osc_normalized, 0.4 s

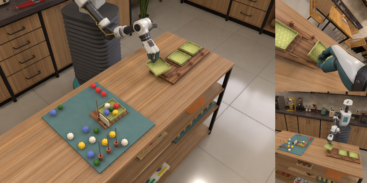R 666 -316 93, 0 0 -100, 93 -38 0, 0, tips 15 39 124, 24 54 125, 7 52 126, -10 42 56, -22 42 51. Base. Camera 1173 -1496 1095, -33 63 -71, 89 46 0

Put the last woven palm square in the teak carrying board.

[0.144, 0.257, -0.094, 0.001, 0.004, 0.205, 1.00, 0.000, 0.000, 0.000, 0.000, 0.000, 0.000, 0.000, 0.000, 0.000, 0.000, 0.000, 0.000, 0.000, 0.000, 0.000, 0.000, 0.000, 0.000]
